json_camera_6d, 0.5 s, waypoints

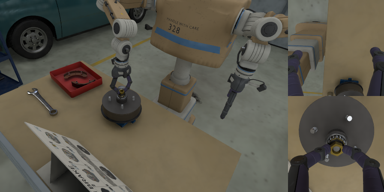R -111 -26 905, -9 75 65, 85 -29 44, 19, tips 0 -17 146, 0 18 146. L 336 33 751, -10 75 66, -48 55 -69, 126, tips 0 75 146, 0 -74 146. Base. Camera 744, 8 -75 -65
{"right": {"position": [-0.111, -0.026, 0.905], "rotation": [-0.521, -0.594, 0.614, 0.849, -0.289, 0.442], "gripper": 0.019, "thumb": [0.000, -0.017, 0.146], "index": [0.000, 0.018, 0.146]}, "left": {"position": [0.336, 0.033, 0.751], "rotation": [0.872, 0.382, -0.305, -0.480, 0.546, -0.687], "gripper": 0.126, "thumb": [0.000, 0.075, 0.146], "index": [0.000, -0.074, 0.146]}, "base": [0.000, 0.000, 0.000]}

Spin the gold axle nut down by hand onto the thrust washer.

{"right": {"position": [-0.110, -0.026, 0.905], "rotation": [0.521, -0.524, 0.673, 0.849, 0.400, -0.346], "gripper": 0.004, "thumb": [0.000, -0.002, 0.140], "index": [0.000, -0.003, 0.137]}, "left": {"position": [0.336, 0.033, 0.751], "rotation": [0.872, 0.382, -0.305, -0.480, 0.546, -0.687], "gripper": 0.126, "thumb": [0.000, 0.074, 0.146], "index": [0.000, -0.073, 0.147]}, "base": [0.000, 0.000, 0.000]}
